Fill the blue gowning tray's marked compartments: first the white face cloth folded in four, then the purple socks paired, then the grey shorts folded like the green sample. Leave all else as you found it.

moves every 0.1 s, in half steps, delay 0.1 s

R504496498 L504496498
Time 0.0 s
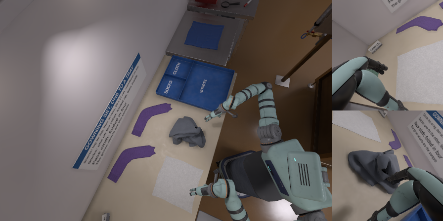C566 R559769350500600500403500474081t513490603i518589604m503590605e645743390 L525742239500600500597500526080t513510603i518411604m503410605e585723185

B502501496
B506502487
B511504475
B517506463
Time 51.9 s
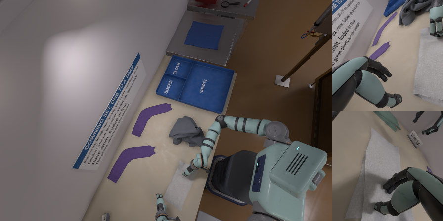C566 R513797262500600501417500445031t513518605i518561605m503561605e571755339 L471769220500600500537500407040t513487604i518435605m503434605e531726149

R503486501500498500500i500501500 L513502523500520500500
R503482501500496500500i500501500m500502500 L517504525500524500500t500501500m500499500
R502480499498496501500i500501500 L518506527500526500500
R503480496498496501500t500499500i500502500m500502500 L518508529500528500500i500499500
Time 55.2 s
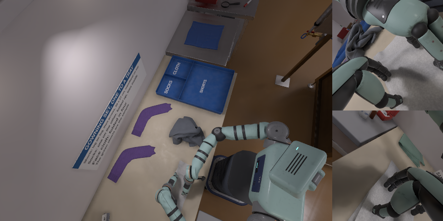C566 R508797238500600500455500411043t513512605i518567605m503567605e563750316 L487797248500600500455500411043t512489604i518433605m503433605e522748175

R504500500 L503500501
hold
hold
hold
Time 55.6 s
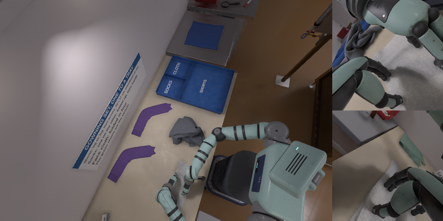C566 R508797237500600500455500411043t513512605i518567605m503567605e563751316 L487797248500600500455500411043t512489604i518433605m503433605e522748175

hold
R503500501 L503500501
L503502501
L504502500
R504500503 L504502500
Ri500501500
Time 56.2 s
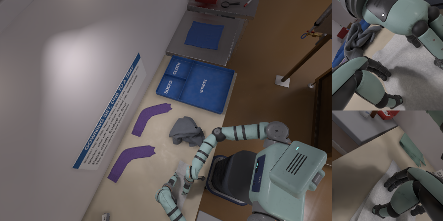C566 R508798237500600500455500411043t513512605i518567605m503567605e563751316 L487798248500600500455500411043t512489604i518433605m503433605e522749175

R501500502 L502502499
R501502502t500499500 Lt501500500i500499500
hold
Lm501500501
Rt500498500
Rt500498499 Lt502500501
Li500499501
Rt500505500i500495500m500495500 Lt501495500i500505500m500505500
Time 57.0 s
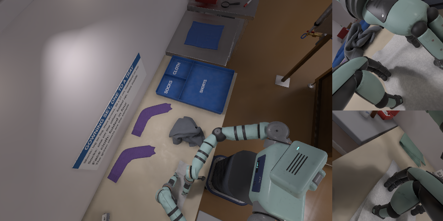C566 R508798238500600500455500411044t513511604i518567605m503567605e563751316 L487798248500600500455500411043t512489605i518432605m504433605e522749175

Lt500495500i500505500
Ri500495500m500495500 Li500505500m500505500
Rt500504500i500495500m500495500 Lt500495500i500505500m500505500
Rt500504500i500495500m500495500 L503502501i500505500m500505500
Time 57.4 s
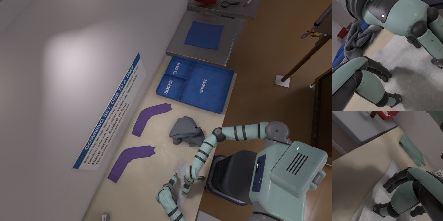C566 R508798237500600500455500411035t513515605i518563605m503562605e563751316 L487798248500600500455500411035t512485605i518438605m504438605e522749175

Rt500504500i500495500m500495500 Lt500495500i500506500m500505500
Rt500504500i500495500m500494500 Lt500495500i500505500m500505500
R503500501t500505500i500495500m500494500 Lt500495500i500506500m500505500
Rt500505500i500495500m500494500 Lt500494500i500506500m500505500
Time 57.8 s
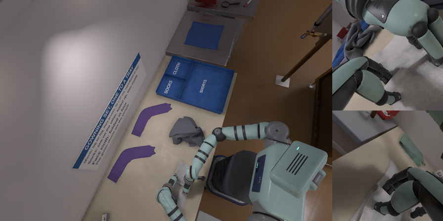C566 R508798237500600500455500411025t513519605i518557605m503555606e563751316 L487798248500600500455500411024t512481605i518444606m504445605e522749175

Rt500505500i500495500m500494500 Lt500494500i500506500m500505500
R501502502t500505500i500495500m500494500 Lt500494500i500506500m500505500
Rt500505500i500495500m500494500 Lt500494500i500506500m500505500
Rt500506500i500495500m500494500 Lt501493500i500507500m500505500
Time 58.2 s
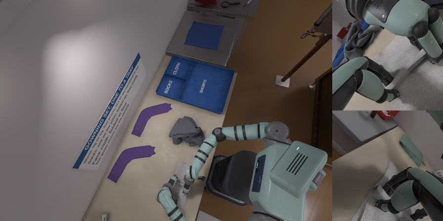C566 R508798237500600500455500411013t513524605i518551605m503549606e563751316 L487798248500600500455500411013t512476605i518450606m504451605e522749175

Rt500506500i500495500m500494500 Lt501493500i500507500m500505500
Rt500507500i500494500m500493500 L502502499i500508499m500506500
Rt500507499i500494500m500493499 Lt500497499i500503499m500506500
R504502503t500504499i500493499m500499499 Lt500494499i500503499m500503499
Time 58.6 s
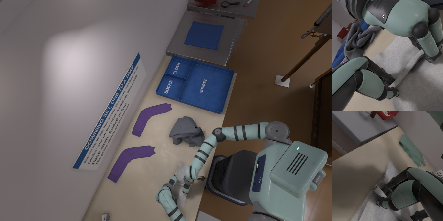C566 R508797237500600500455500411006t512527606i518546606m503544607e563751316 L487797248500600500455500411008t513476606i518455606m504455607e522749175

R504502503i500492498 Lt502476492i498514494m500507496
Rt502514496i499491497m501493497 Lt504461482i497524488m500511493
Rt504530487i498482491m501487494 Lt507453471i498529481m501515490
Rt507542476i497474484m501483491 Li499527482m502513492
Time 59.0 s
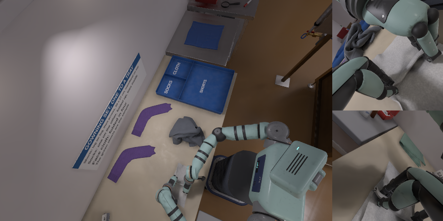C566 R508798237500600500455500411000t510530605i518543606m504543606e563751316 L487798248500600500455500411000t514471605i517459605m502459604e522749175

Rt509542473i497472482m501483490
Li497528482
R503502501i497474483
L501504502
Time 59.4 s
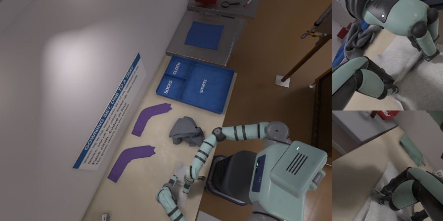C566 R508798237500600500455500411000t508531604i518540605m503543606e563751316 L487798248500600500455500411000t514470605i518458605m503459604e522749175

R501502502
hold
hold
R503492501 L502492499
R503480501 L503480501
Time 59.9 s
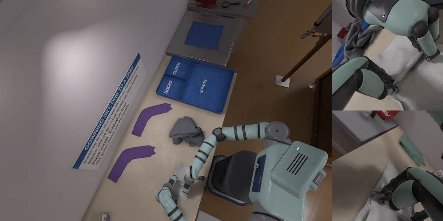C566 R508797238500600500455500411000t509531604i518540605m503543606e563751316 L487797248500600500455500411000t515470605i518458605m503459604e522749175

R503466501m502482489 L503466501
R505454502 L504454500
R505446502i497475484 L505446502
R505442502 L504442503498498501500
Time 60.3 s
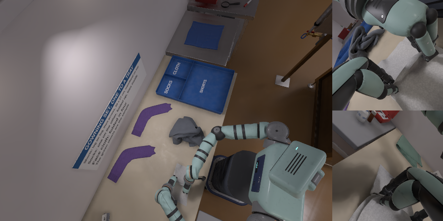C566 R508788238500600500455500411000t508531604i518540604m503543607e561746318 L487789248500600500455500411000t515470605i518458605m503460604e521744173

R504442503499498498500 L502440504
R502442504 L502442504
R502440504 L503440505
R503440505 L503440505
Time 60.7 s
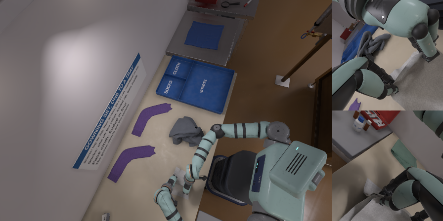C566 R508776238500600500455500411000t508531604i518540605m503543607e559739319 L487776249500600499456499410000t515470605i518458605m503460604e519737173

R503440507 L503442505
R503442507 L503442505502498499500
R503444507500498500500 L503444505
R503446510 L503446507
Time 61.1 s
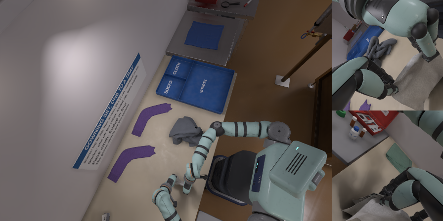C566 R508764239500600500456500410000t508531604i518539605m503543607e557732321 L487764250500600500456500410000t515470605i518458605m503460604e518731173

R503450512500498500500 L503448510500498500500
R504450513 L502450513
R505452520500496500500 L504452518500496500500
R506454526 L507454523
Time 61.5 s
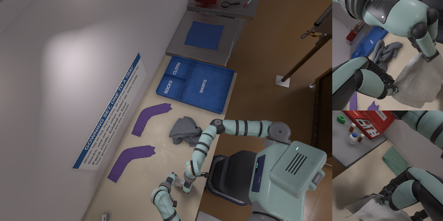C566 R508753243500600500458500409000t508531604i518539604m503543607e557726323 L487753253500600500458500409000t515470605i518458605m503460604e516725175

R509456531500496500500 L508456530500498500500
R509456538 L509456536500496500500
R510458544500496500500 L508458540
R511460546 L509460542501496502500
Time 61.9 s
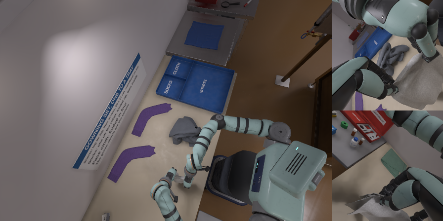C566 R510744251500600500460500408000t508531604i518539604m503543607e558721330 L488744260500600500460500408000t515470605i518458605m503460604e514720181

R512462543500496500500 L511464541501496502500
R510468539 L509468538500496500500
R509474533 L509474531
R506480526501498497500 L507480523
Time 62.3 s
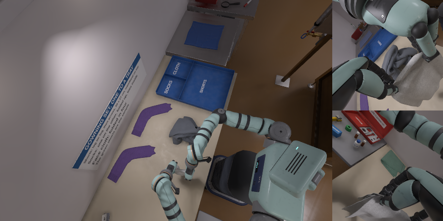C566 R512737259500600500462500408000t508531604i518539604m503543607e560718336 L490737268500600500463500407000t515470605i518458605m503460604e512716188

R504488513 L506488513
R504496505500500500500 L504494503501498502500
hold
L503498501500500500500
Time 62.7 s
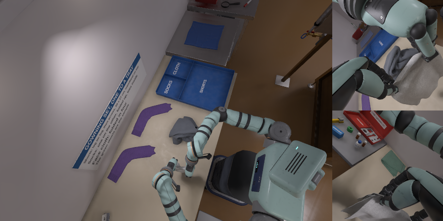C566 R512736261500600500462500407000t508531604i518539605m503543607e560717338 L490736270499600500463500407000t514470605i518458605m503460604e512716189

L503498501
hold
hold
R503496501
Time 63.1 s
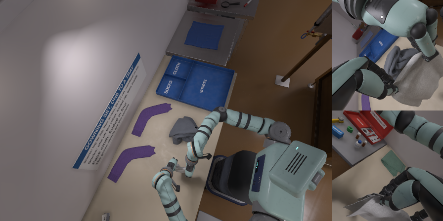C566 R512736261500600500462500407000t508531604i518539605m503543607e560717337 L490736270500600500463500407000t514470605i518458605m503460604e512716189

hold
hold
hold
hold
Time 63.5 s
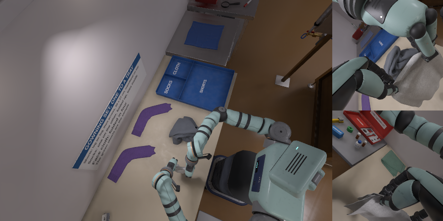C566 R512736261500600500462500407000t508531604i518539604m503543607e560717337 L490736270500600500463500407000t514470605i518458605m503460604e512716189

hold
hold
hold
hold
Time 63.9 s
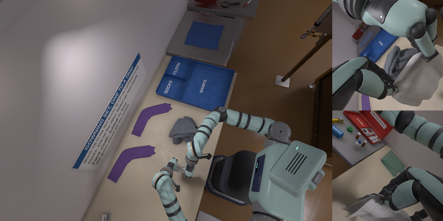C566 R512736261500600500462500407000t508531604i518539604m503543607e560717337 L490736270500600500463500407000t514470605i518458605m503460604e512716189

hold
hold
hold
hold
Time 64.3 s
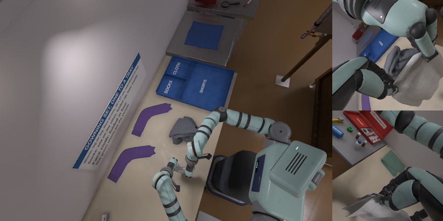C566 R512736261500600500462500407000t508531604i518539604m503543607e560717337 L490736270500600500463500407000t514470605i518458605m503460604e512716189

hold
hold
hold
hold
hold
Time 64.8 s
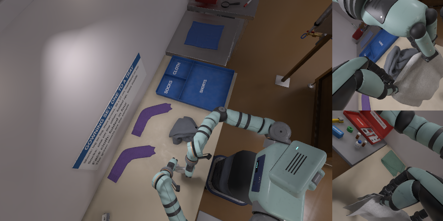C566 R512736261500600500462500407000t508531604i518539604m503543607e560717337 L490736270500600500463500407000t514470605i518458605m503460604e512716189

hold
hold
hold
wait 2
B501496499
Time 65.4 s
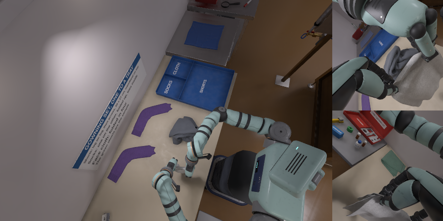C566 R512736261500600500462500407000t508531604i518539604m503543607e560717337 L490736270500600500463500407000t514470605i518458605m503460604e512716189

B502490498
B502483498
B503476497
B505470495
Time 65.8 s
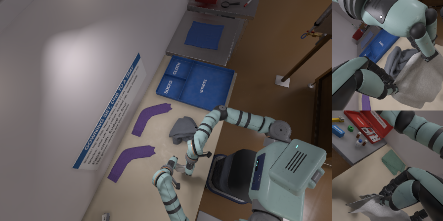C566 R513736266501600500462500408000t508531604i518539604m503543607e563717345 L491737275500600500462500407000t515470605i518458605m503460604e513716197

B506464494
B507457494
B507452493
B508447492
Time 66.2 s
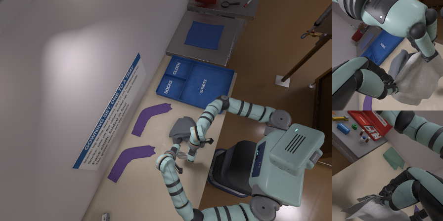C566 R517736286501600500460500408000t508531604i518539604m503543607e569717365 L496736295500600500461500408000t515470605i518458605m503460604e517716218

B509443491
B509439490
B509436490
B510433490
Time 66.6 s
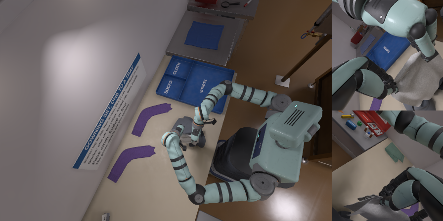C566 R525736315501600500458500409000t508531604i518539604m503543607e579717392 L504736325500600500458500409000t515470605i518458605m503460604e522716247

L504496500 B511431490
B511431489
B510431489
B510431490
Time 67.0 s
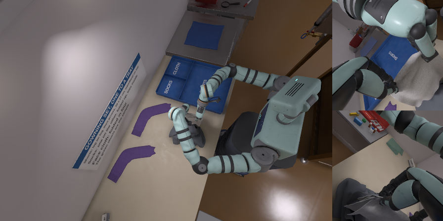C566 R534736348500600500455500411000t508531604i518539604m503543607e591717424 L513736359500600500455500411000t515470605i518458605m503460604e530716280

B510431490
B510433489
B510436490
B509440491
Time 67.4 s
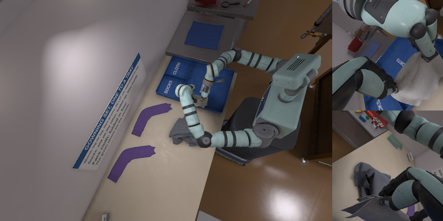C566 R545736381500600500452500412000t508531604i518539604m503543607e603717454 L525736392500600500452500412000t515470605i518458605m503460604e538716313

B508444491
B508448492
B507453493
B506458494
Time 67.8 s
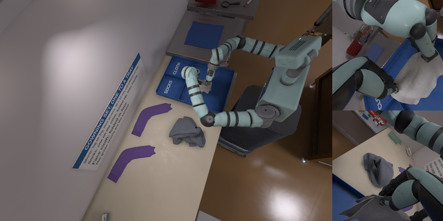C566 R554736407500600500450500414000t508531604i518540605m503543607e614717478 L534736419500600500450500413000t515470605i518458605m503460604e545716338

Rt511541474 B506464495
B505470495
B504477496
B503484498
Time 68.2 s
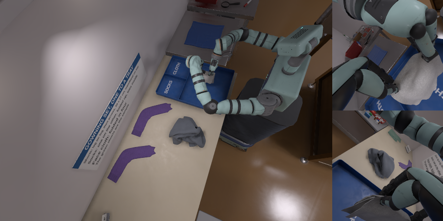C566 R561736423500600500448500414000t508532604i518540605m503544607e621717491 L541736435500600500449500414000t515470605i518458605m503460604e549716352

B501491499
Rm502481488
hold
hold
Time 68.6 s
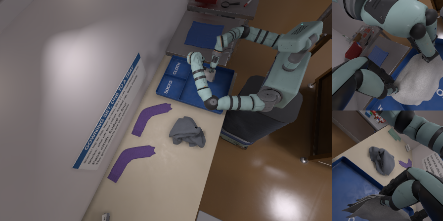C566 R562736426500600500448500415000t508532604i518540605m503544607e622717494 L542736438500600500448500414000t515470605i518458605m503460604e550716355

hold
Ri497475483
hold
hold
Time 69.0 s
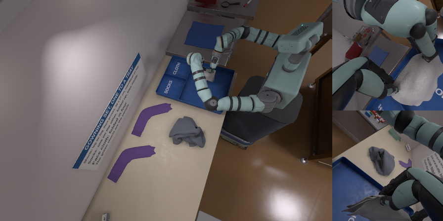C566 R562736426501600500448500415000t507532604i518539604m503544607e622717493 L542736438500600500448500414000t515470605i518458605m503460604e550716355

hold
hold
hold
hold
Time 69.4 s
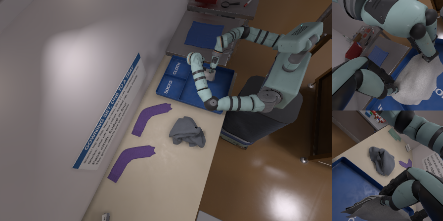C566 R562736426500600500448500415000t507532604i518539604m503544607e622717493 L542736438500600500448500414000t515470605i518458605m503460604e550716355

hold
hold
hold
hold
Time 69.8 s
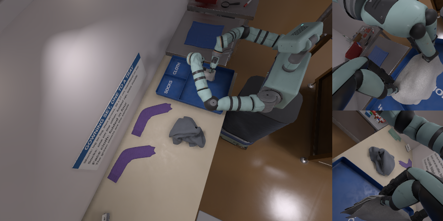C566 R562736426500600500448500415000t507532604i518539604m503544607e622717493 L542736438500600500448500414000t515470605i518458605m503460604e550716355

hold
hold
hold
hold
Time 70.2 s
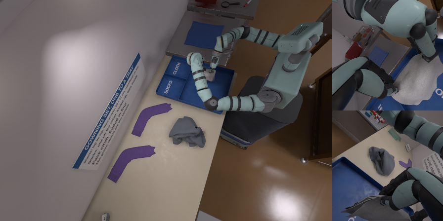C566 R562736426500600500448500415000t507532604i518539604m503544607e622717493 L542736438500600500448500414000t515470605i518458605m503460604e550716355

hold
hold
hold
hold
hold
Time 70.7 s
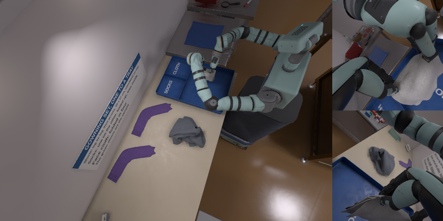C566 R562736426500600500448500415000t507532604i518539604m503544607e622717493 L542736438500600500448500414000t515470605i518458605m503460604e550716355

R504496500 L504496500
Re496506500 L504494500e496506506
R503494501e492508502 Le495510507
Re492510502 Le493512508
R503494501e492510502 Le493512508
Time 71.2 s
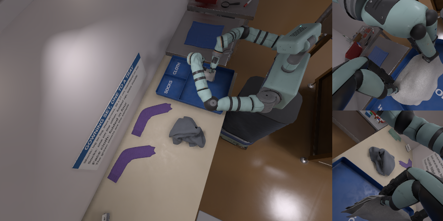C566 R562736426501600500448500415000t507532604i518539604m503544607e620718494 L542736438500600500449500414000t515470605i518458605m503460604e549718355

Re490512503 Le493514508
Re487512502 L504494500e491516509
R504494500e487514502 Le489518510
Re486514503 L504494500e489520510
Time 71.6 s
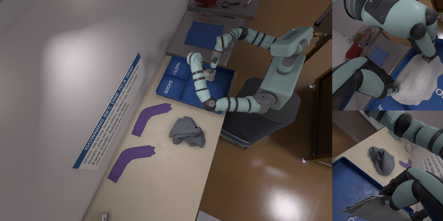C566 R562736426500600500448500415000t507532604i518539604m503544607e618721495 L542736438500600500449500414000t515470605i518458605m503460604e547721356

Re486516503 Le487520511
Re485518501 Le488522512
Re487516500 Le489522514
Re487516500 Le490520512
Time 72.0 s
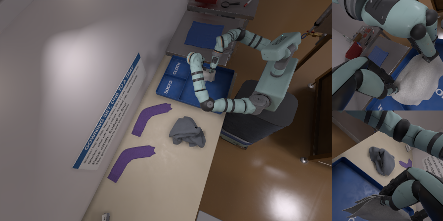C566 R562736426500600500448500415000t507532604i518539604m503544607e615724495 L542736438500600500449500414000t515470605i518458605m503460604e545726358

Re487518500 Le489522514
Re486518498 Le489522514
Re486518498 Le490522516
Re486520498 L503498501e490524516
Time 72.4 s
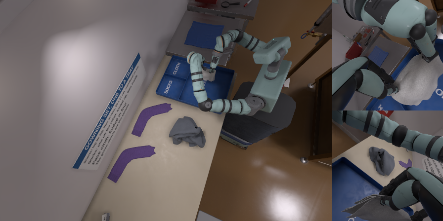C566 R562736426500600500448500415000t507532604i518539604m503544607e612728495 L542736438500600500448500414000t515470605i518458605m503460604e543730360

R504496500e486518498 Le490524516
R504498500e488518499 Le493520517
Re490516498 L504498500e494516514
Re492512497 Le495512512
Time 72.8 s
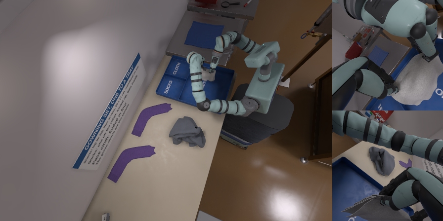C566 R562736426500600500448500415000t507532604i518539604m503544607e610730495 L542736438500600500448500414000t515470605i518458605m503460604e541734362

R504500500
L503500501
hold
L503500501
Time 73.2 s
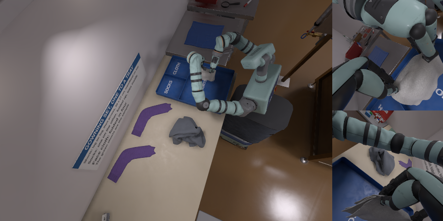C566 R562736426500600500448500415000t507532604i518539604m503544607e610731495 L542736438500600500448500414000t515470605i518458605m503460604e541735362

hold
R501500502
hold
hold
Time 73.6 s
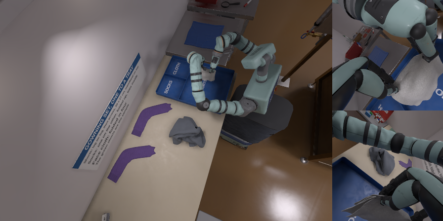C566 R562736426500600500448500415000t507532604i518539604m503544607e610731495 L542736438500600500448500414000t515470605i518458605m503460604e541735362

hold
hold
hold
hold
